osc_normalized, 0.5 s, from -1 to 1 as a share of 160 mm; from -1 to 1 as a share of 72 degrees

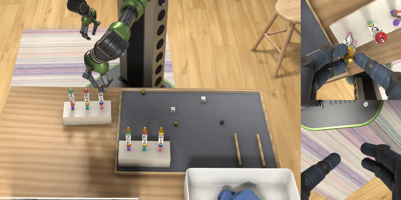R 74 -199 641, 0 -1 -100, 100 0 0, 27, tips 0 -23 145, 12 22 147, -12 22 147. L 564 358 986, -1 0 -100, 17 -98 0, 8, tips 0 13 145, 12 -13 146, -12 -12 147. Base. Camera 1330 1181 2102, -54 -42 -73, -63 78 2

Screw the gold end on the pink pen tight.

[0.000, 0.000, 0.000, 0.000, 0.000, 0.000, 0.57, 0.000, 0.000, 0.000, 0.000, 0.000, 0.000, 0.000, 0.000, 0.000, 0.014, 0.014, 0.007, 0.005, 0.004, 0.778, 0.79, 0.000, 0.008, 0.000, 0.000, 0.000, 0.000, 0.000, -0.014, 0.000, 0.000, 0.000, 0.000]
